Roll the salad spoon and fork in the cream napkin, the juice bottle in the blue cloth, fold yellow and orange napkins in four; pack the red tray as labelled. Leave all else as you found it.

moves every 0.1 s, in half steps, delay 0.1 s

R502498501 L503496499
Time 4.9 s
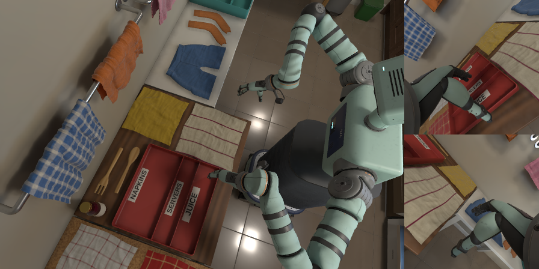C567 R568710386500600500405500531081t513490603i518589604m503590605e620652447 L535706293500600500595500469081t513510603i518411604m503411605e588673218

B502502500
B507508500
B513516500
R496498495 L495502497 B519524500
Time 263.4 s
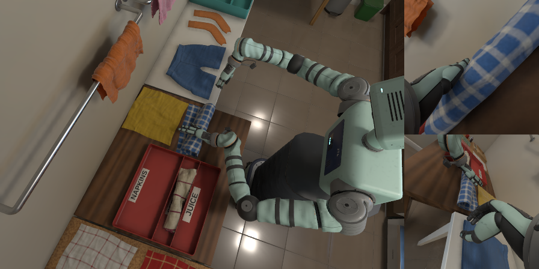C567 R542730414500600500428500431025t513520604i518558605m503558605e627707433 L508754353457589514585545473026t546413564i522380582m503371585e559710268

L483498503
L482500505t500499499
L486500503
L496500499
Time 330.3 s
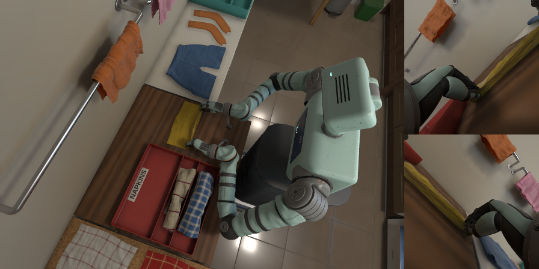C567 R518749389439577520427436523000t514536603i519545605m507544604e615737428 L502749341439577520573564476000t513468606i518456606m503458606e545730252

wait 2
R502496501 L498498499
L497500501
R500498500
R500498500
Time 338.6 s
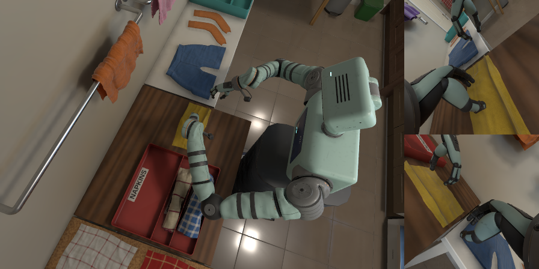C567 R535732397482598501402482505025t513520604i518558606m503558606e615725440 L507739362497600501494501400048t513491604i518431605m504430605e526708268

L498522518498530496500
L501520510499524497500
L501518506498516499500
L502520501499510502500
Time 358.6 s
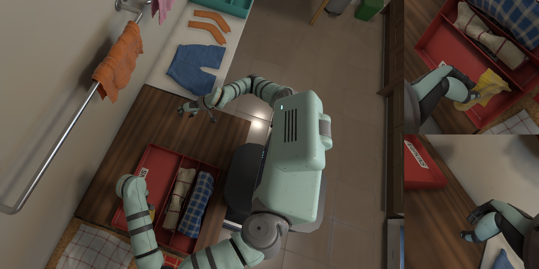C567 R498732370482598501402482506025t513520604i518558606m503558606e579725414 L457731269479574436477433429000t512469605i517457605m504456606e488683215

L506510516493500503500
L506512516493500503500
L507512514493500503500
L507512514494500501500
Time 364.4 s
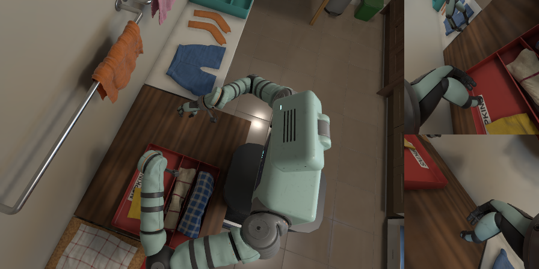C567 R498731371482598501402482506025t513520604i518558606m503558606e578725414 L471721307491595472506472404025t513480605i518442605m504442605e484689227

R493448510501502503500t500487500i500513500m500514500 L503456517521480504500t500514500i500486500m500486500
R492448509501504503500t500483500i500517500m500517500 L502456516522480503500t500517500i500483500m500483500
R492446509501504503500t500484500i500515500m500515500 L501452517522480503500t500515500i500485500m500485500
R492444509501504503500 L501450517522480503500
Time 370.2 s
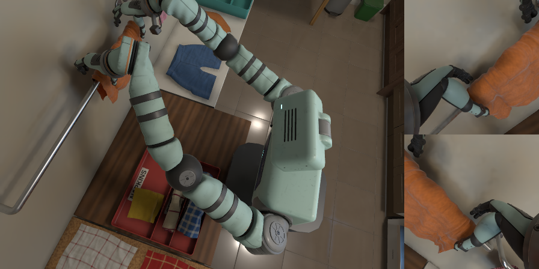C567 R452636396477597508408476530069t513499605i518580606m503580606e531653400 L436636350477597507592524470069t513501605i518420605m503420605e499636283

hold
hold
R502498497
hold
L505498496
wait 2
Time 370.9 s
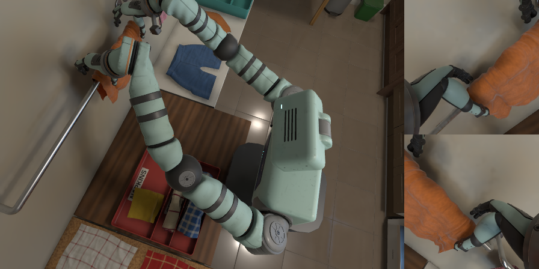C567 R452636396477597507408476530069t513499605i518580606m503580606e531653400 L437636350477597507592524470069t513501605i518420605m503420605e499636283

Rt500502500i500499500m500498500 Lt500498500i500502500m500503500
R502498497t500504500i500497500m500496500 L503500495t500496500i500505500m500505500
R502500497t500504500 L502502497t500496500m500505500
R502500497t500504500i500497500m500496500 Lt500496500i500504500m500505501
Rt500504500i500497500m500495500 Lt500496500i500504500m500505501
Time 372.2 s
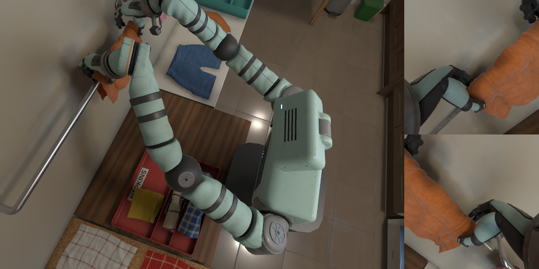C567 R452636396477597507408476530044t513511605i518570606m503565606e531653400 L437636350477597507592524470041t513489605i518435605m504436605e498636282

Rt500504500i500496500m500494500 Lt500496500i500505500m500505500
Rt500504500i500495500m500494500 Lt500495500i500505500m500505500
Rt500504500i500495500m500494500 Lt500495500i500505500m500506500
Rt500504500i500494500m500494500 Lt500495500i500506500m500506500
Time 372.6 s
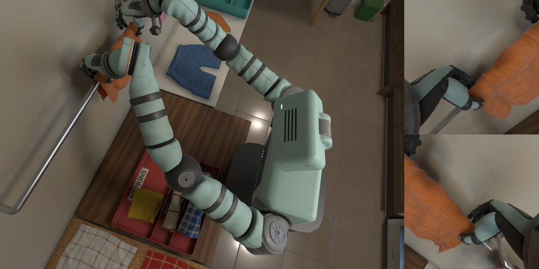C567 R452636396477597507408476530033t513515605i518565606m503558606e531653400 L437636350477597507592524470030t513484605i517441605m504442606e498636282

Rt500505500i500494500m500494500 Lt500495500i500506500m500506500
Rt500505500i500494500m500494500 Lt500495500i500506500m500506500
Rt500505500i500493500m500494500 Lt500494500i500506500m500506500
Rt500505500i500493500m500493499 Lt500494500i500506500m500507499
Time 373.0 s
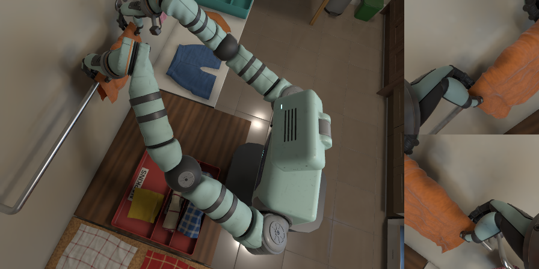C567 R451636396477597507408476530022t513521605i518558606m503552606e531653400 L436636350477597507592524470019t513479605i518448606m504448606e498636282

Rt500505500i500493500m500492499 Lt500494500i500507500m500508499
Rt500506499i500493499m500496498 Lt500493499i500508499m500508498
Rt500507500i500493500 Lt500492499m500503498
Rt500508499i500493499 Lt500492498i500509497m500506497
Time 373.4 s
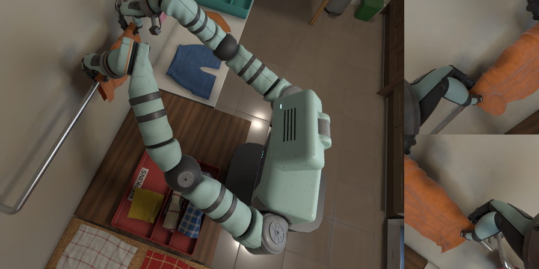C567 R451636396477597507408476530016t513523605i518551606m503551607e531653400 L436636350477597507592524470015t513477605i518450607m503450607e499636282

Rt500503499i500492499m501496498 Lt501488497i499511497m500508497
Rt500507498i500493498m501494498 Lt501487496i499511496
Rt501512497i499491497m501492497
Rt501514497i499490496 Li499511496
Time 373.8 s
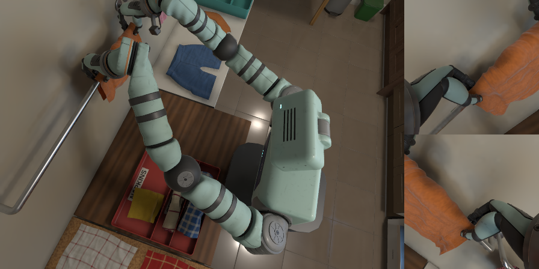C567 R451636396477597507408476530015t513523605i519550607m503551607e531653400 L436636350477597507592524470013t513476605i518451607m503450607e499636282

hold
hold
hold
L509494494
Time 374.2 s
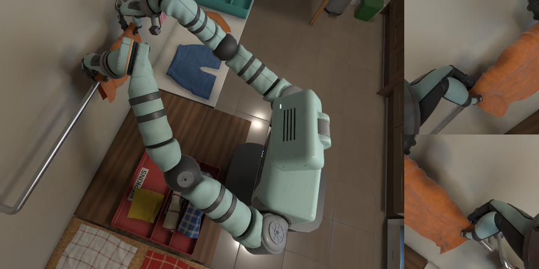C567 R451636396477597507408476530015t513523605i518550607m503551607e531653400 L436636350477597507592524470013t513476605i518451607m503450607e498636282

R508492496 L509492494
R509490494 L511490495
R509490494 L512488493t501487497
R511488495
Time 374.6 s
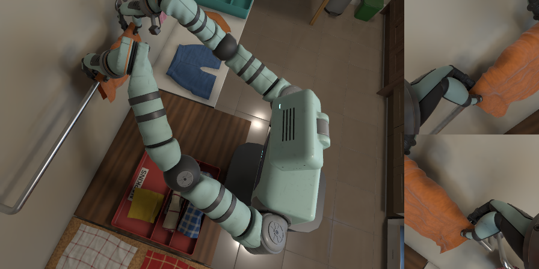C567 R451636396477597507408476530015t513523605i518550606m503551607e532653400 L436636350477597507592524470013t513476605i518451607m503451607e499636282

R512486493 L514486493
R512486493 L514484493
R512486493 L514484493
R513486494
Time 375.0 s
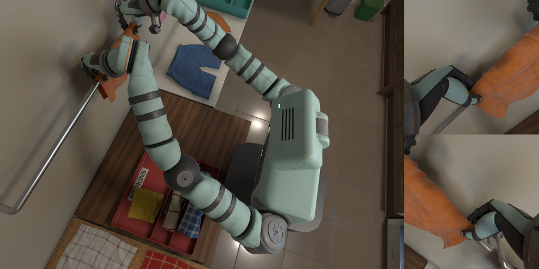C567 R451635396477597507408476530015t513523605i519550606m503551607e532652400 L436635350477597507592524470014t513477605i518450607m503450608e499636282

R512488493 L513492492m501508496
Rt500510497i499490497 L510496492t500491498
R505500496t500507498 Li499510497m501507497
Ri499493498 L504504498t500496498
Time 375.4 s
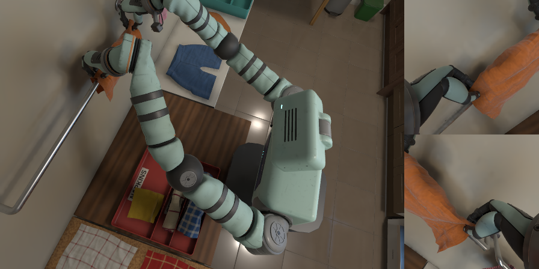C567 R453633395477597508408475530001t513534603i518546605m504549606e532651399 L438633350476597508592525470002t513468604i518454606m503452606e500635282

R501502498 Lm500506498
L501504498t500495498i500506498
Rt501504499m500495499 L501502498
R503500499
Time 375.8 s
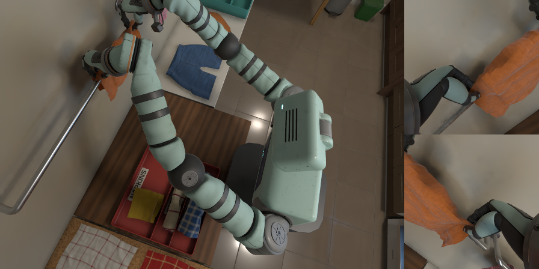C567 R453633395477597508408475530000t513533603i518545605m504547605e532651399 L438633350476597507592525470001t513469603i518456605m503454605e500634283

L502502497i499505498
R503500499i500495498 L504500498
hold
R503498499 L502498497
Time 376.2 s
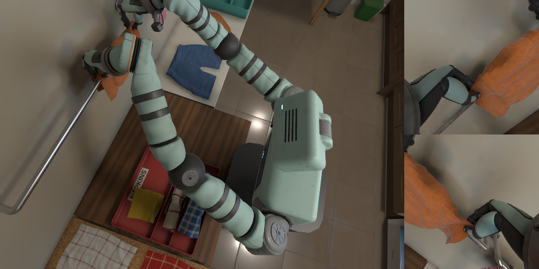C567 R453633395477597508408476530000t513533604i518544605m503546606e532651399 L438633350476597507592525470000t513469603i518457605m503455605e500634283

Ri499495498
R504496498t500505498 L505498496
L505496496
hold
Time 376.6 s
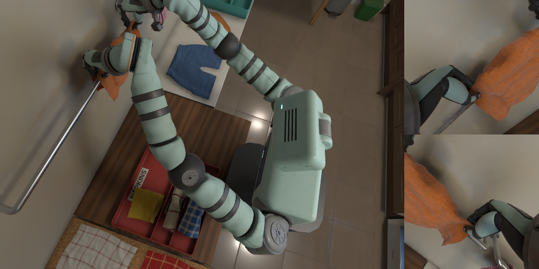C567 R453632395477597508408476530000t513533604i517544605m503545605e532650399 L438632350477597507592524470000t513469603i517457605m503456605e500634283

L503498495
hold
hold
hold
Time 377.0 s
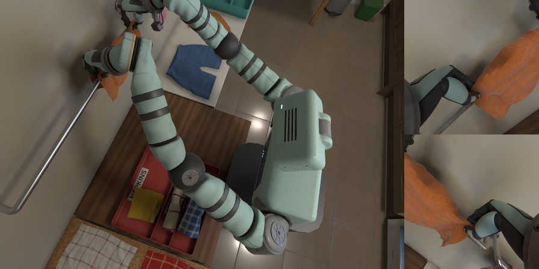C567 R453632395477597508408476530000t513532603i517544605m503545605e532650399 L438632350477597507592524470000t513469603i517457605m503457605e500634283

hold
hold
hold
hold
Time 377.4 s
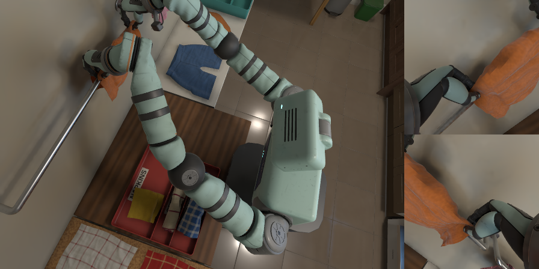C567 R453632395477597508408476530000t513532603i517544605m503545605e532650399 L438632350477597507592524470000t513469603i517457605m503457605e500634283

hold
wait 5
Rt502514495i499489496m500494497 Lt502486495i499511496m501505498
Rt503525488i499481491m501490495 Lt503474487i498518490m501509495
Rt505532481i498477487m501487493 Lt505467481i498523486m501511493
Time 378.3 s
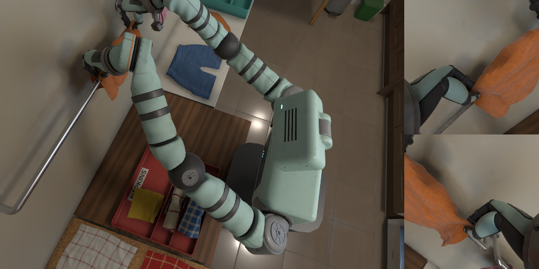C567 R453632395477597508408476530000t513532603i517544605m503545605e532650399 L438632350477597507592524470000t513469604i517457605m504457605e500634283

Ri499476486 Li498524486
Rt505533480m500487492 Li497523486m500511494
Lt505467481i497524486
Rm501486492 Li497525486m501511494
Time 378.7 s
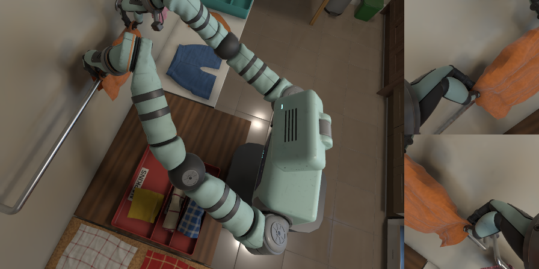C567 R453632395477597508408476530000t513533603i518543605m503545605e532650399 L438632350477597507592524470000t513468603i518457605m503458604e500634283

hold
Lt504467480m499512493
R504494498i498476486 L505496496t504466480i497525485m500512493
R507486497501500503500 L508488496501500503500
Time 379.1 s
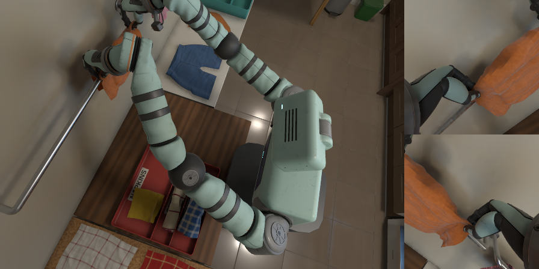C567 R453632395477597508408476530000t513533603i518543605m504544605e532650399 L438632350477597507592524470000t514468604i518458605m504459604e501634283

R511480495501500506500 L510482492502500504500
R514478493501500506500t505533480i498475486 L514478490503500507500
R517478492501500506500 L517478492
R517478492503500507500 L518480490502500504500
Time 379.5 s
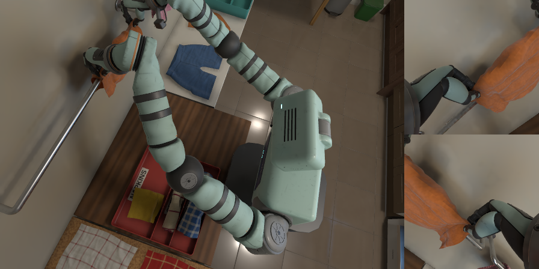C567 R455629395474596508409472530000t513533603i517543605m504543605e532649399 L440629349473596508591528471000t514468604i518458605m504459604e500633281

R517480492 L518480490502500504500
R517482492502500504500 L518482490501500506500
R520480492501500506500 L521480490501500506500
R525478490501500506500 L524478489502500504500
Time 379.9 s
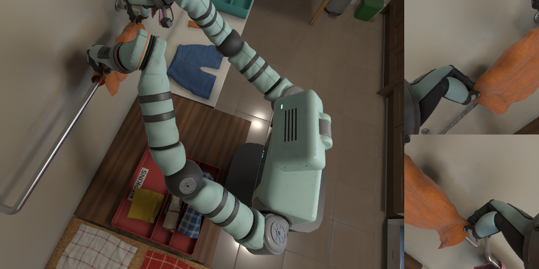C567 R458625394470595510410468530000t513533603i517542605m504543605e533649400 L443625348470595509590532471000t514468604i518458605m504459604e499632279

R529478488502498504500 L528478490502500504500
R529480488501500506500 L532480488501500506500
R529484488501500506500 L530486487501500506500
R530490487502500504500e501506506 L530492487502500504500
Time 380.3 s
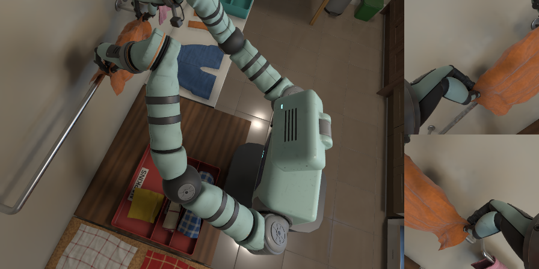C567 R464621392466593511411464529000t513533603i517542605m504543605e535648403 L449621346466593511589536471000t514468604i518458605m504459604e498631275

R532494488 L530494487e496496481
R532496488 L532496488
R534496489 L533498486
R535500487 L535500487
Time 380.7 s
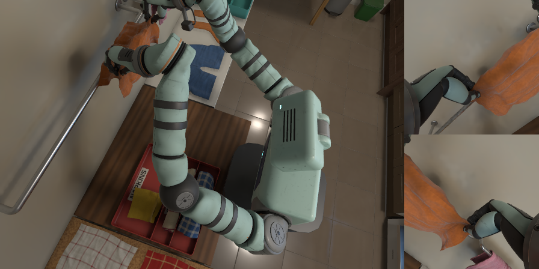C567 R470620390464593512412463529000t513533603i517542605m504543605e537649405 L456620344465593511588537472000t514468604i518458605m504459604e497630271

R536504485 L535502487
R536506485 L536506485
R528506490 L529506488
R514502493 L516502494
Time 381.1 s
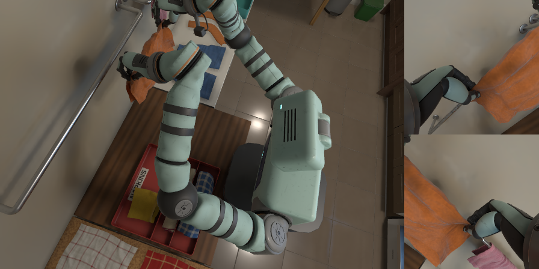C567 R478622387464593512412462529000t513533603i517542605m504543605e542648410 L463622341465593511588537472000t514468604i518458605m504459604e496629267

R505498496
hold
hold
hold
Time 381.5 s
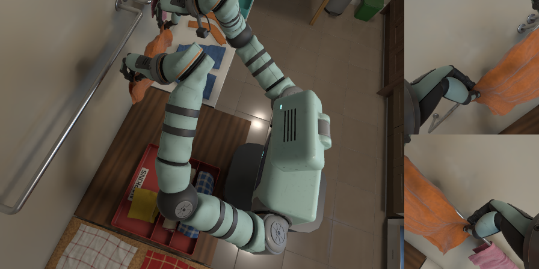C567 R479622387465593511412463529000t513533603i517542605m504543605e543648411 L464622341465593511589537472000t514468604i518458605m504459604e496629266

hold
R505494496
L502496497
hold
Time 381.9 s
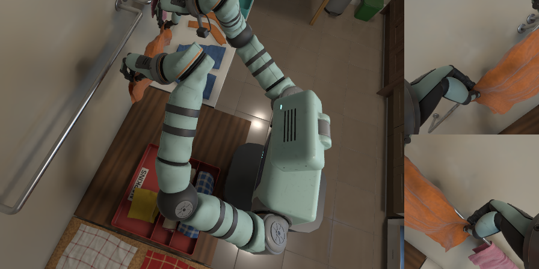C567 R479622387465593511412463529000t513533603i517542605m504543605e543648411 L464622341465593511589537472000t514468604i518458605m504459604e496629266

hold
R502496497
hold
hold
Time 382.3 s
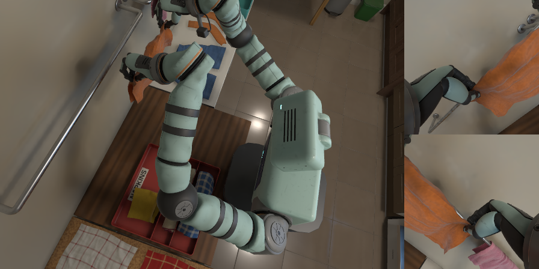C567 R479622387465593511412463529000t513533603i517542605m504543605e543648411 L464622341465593511589537472000t514468604i518458605m504459604e496629266

hold
hold
hold
hold
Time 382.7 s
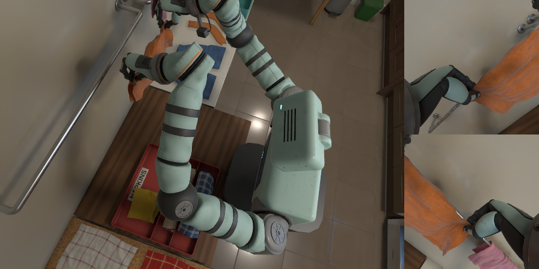C567 R479622387465593511412463529000t513533603i517542605m504543605e543648411 L464622341465593511589537472000t514468604i518458605m504459604e496629266

hold
R509516497498500496500 L509516497498500496500
R517536497497500491500 L517536497497500491500
R520544499496500488500 L518542498498500489500
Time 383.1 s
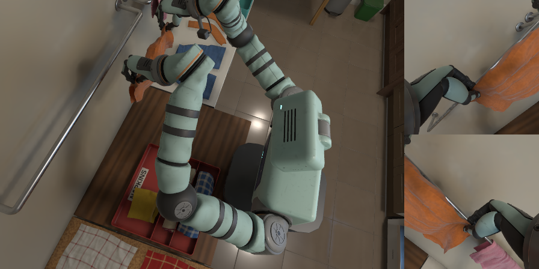C567 R480623387466593511411464529000t513533603i517542605m504543605e544648412 L464623341466594511589535471000t514468604i518458605m504459604e495629266

R520542499496500488500e512522518 L520544499496500488500
R520544499496500488500 L521546497496502488500
R521548497496500488500 L521548497496502488500
R521550497496500488500 L522550495496500488500
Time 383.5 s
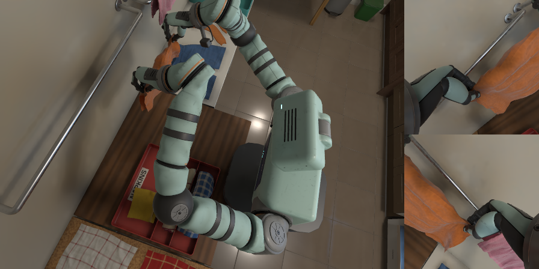C567 R484636387475597508408474530000t513533603i517542605m504543605e548652416 L469636341475597508592526470000t514468604i518458605m504459604e493632264

R523550498496498488500 L524552497496500488500
R524554497496498488500 L526554498498500489500
R526558498497500491500e518532519 L526558498498500489500e486526500
R526562498497500491500e520534518 L526562498495500489500
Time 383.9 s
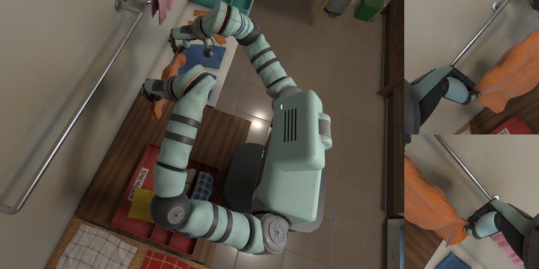C567 R489649387484599505406483530000t513533603i517542605m504543605e554656421 L474648341484598506594517470000t514468604i518458605m504459604e491634262

R526564498498500489500e523536520 L526564498497500491500
R527564499498500489500e522534517 L527566499498500489500
R527566496495500489500e523534515 L528566497498500489500
R527564496497500491500e524532514 L527564496497500491500
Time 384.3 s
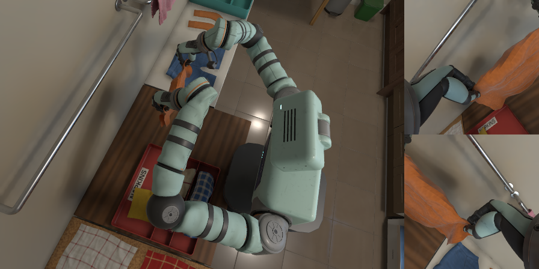C567 R495664387491600503405491531000t513533603i517542605m504544605e559663426 L480664341491600503595509469000t514468604i518458605m504459604e489640262

R528562497497500491500e523538513 L528564497497500491500
R528560497498500489500e519536510 L527562496497500491500
R525558495498500489500 L525558495498500489500
R523558494496500488500 L525558495497500486500
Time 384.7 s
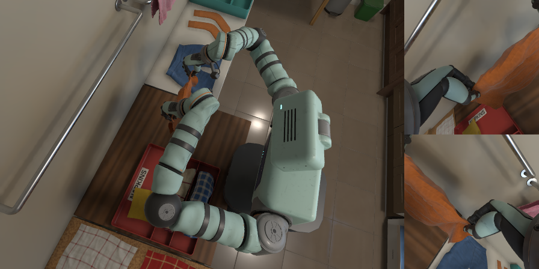C567 R501679387498600500405498531000t513533603i517542605m504544605e566671429 L486679341498600501595502469000t514468604i518458605m504459604e487645263

R525556495495500485500m501486493 L525556495495500485500
R528554494495500485500e517526504 L528554494495500485500
R529554493495500485500e513528502 L529554493495500485500
R528554494495500485500i497475485e515528503 L528552494495500485500
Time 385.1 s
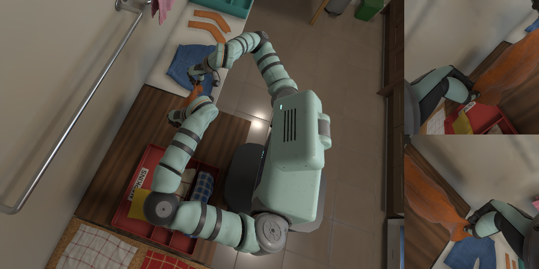C567 R507692386509600497405509531000t513533603i517542605m503543605e571676431 L492692340509600497595490469000t514468604i518458605m504459604e485651263

R526552493495500485500t505534479e513526502 L526552493495500485500
R523548494495500485500e512524500 L524550492495500485500
R522546493495500485500e509524501 L522548493495500485500
R519546493495500485500e506524499 L518546495494500487500
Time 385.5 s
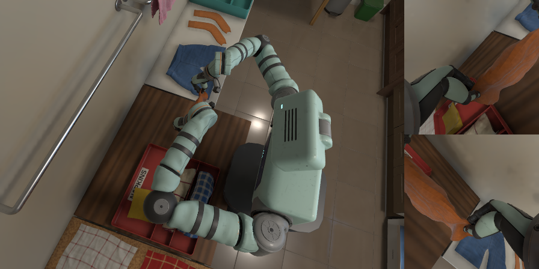C567 R513704385520598493407521530000t513533603i518542605m502543606e574681431 L498704339521598494593478470000t514468604i518458605m504459604e484658265

R515542495495500485500e504524498 L515542495495500485500
R512536496495500485500m502486492e499522497 L512538496495500485500
R508536496496500488500 L509536494496500488500
R505534496496500488500 L506532494496500488500
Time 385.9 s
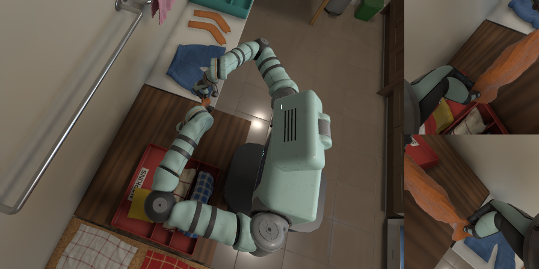C567 R516714384531595490410533529000t513533603i518542605m503543606e576686431 L501714338531594490590467471000t514468604i518458605m504459604e483666266

R505528496496500488500 L505528496496500488500
R504514498 L504518498
R502502497
hold
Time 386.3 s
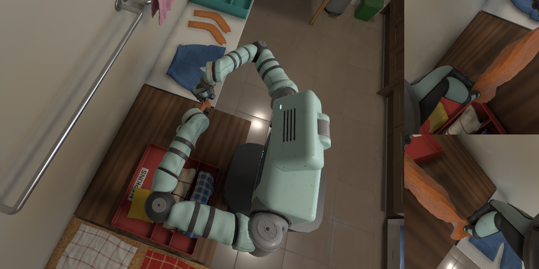C567 R517720384537592488412539528000t513533603i518542605m503543606e576689431 L502720338537592488588461472000t514468604i518458605m504459604e483671266

hold
hold
hold
R500498500 L499496497
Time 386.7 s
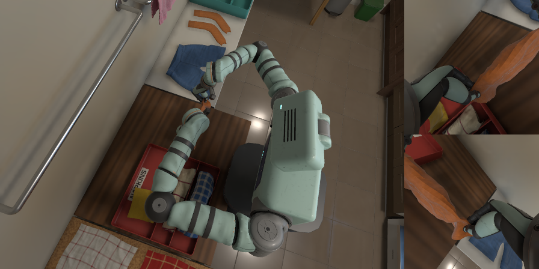C567 R517720384537592488412539528000t513533603i518542605m503543606e575689431 L502720338537592488588461472000t514468604i518458605m504459604e483671266

L499498497
L499498497
hold
hold
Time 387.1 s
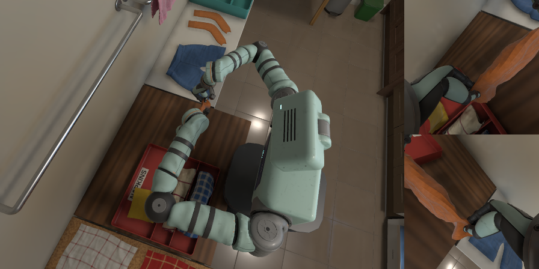C567 R517720384537592488412539528000t513533603i518542605m503543606e576690431 L502720338537592488588461472000t514468604i518458605m504459604e482671265

R502510497499500494500 L504510498499500494500e500524500
R502522497498500489500 L504522498498500489500
R501524498496500488500 L501524498496500488500
R498520499496500488500 L499520497496500488500
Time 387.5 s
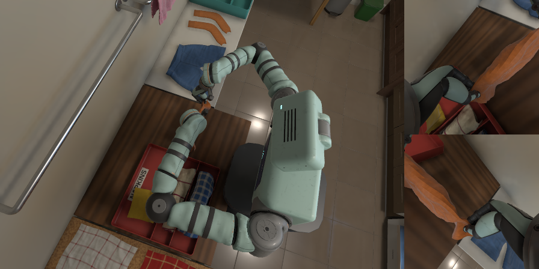C567 R517723384542590486414544527000t513533603i518542605m503543606e575691430 L502723338542590486585456472000t514468604i518458605m504459604e483675265

R496516499498500489500 L494516498498500489500
R489512502497500491500 L487514501497500491500
R481510504497500491500e477518487 L482512505497500491500
R478510505498500492500 L480512506498500492500
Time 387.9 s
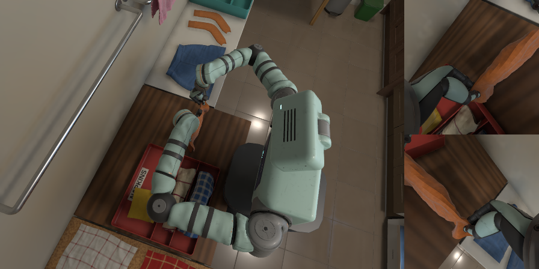C567 R515727385549585484419552526000t513533603i518542605m503543606e572693429 L500727339550585484581448474000t514468604i518458605m504459604e483679266

R478512505498500492500 L478512505498500492500
R481512504497500491500 L478512505498500492500
R481512504498500492500 L481512504498500492500
R483512503498500492500 L483512503498500492500i497525485
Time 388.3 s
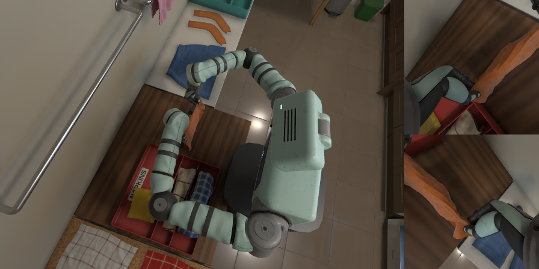C567 R511730386555582482422558525000t513533603i518542605m503543606e567695427 L496730340555582482578442475000t514468604i518458605m504459604e484682267

R483512503498500492500 L483512503498500492500
R483514503497500493500 L483514503497500493500
R483514503497500493500 L483514503497500493500
R483514503498500492500 L483514503498500492500
